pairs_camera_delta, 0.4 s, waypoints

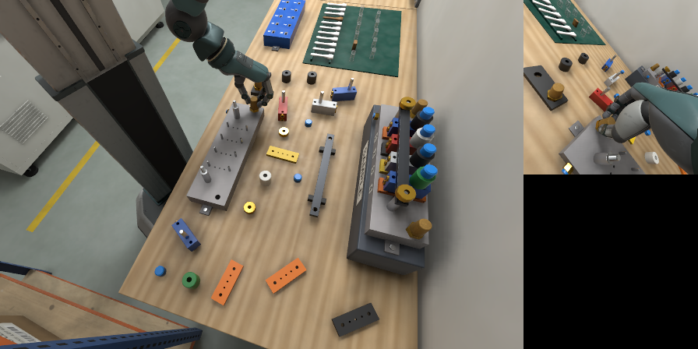R -19 -194 645, 4 51 86, 100 4 -6, 12, tips 15 32 124, 21 58 125, 4 61 125. Base. Camera 524, -5 -50 -86

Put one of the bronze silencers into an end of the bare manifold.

position x=+0 y=+1 z=+2 grip=-12 thumb thumb_x=+1 thumb_y=+12 thumb_z=-3 index index_x=-1 index_y=-7 index_z=-2 middle middle_x=+0 middle_y=-5 middle_z=-2 | base forward=+0 left=+0 turn_left=+0.0
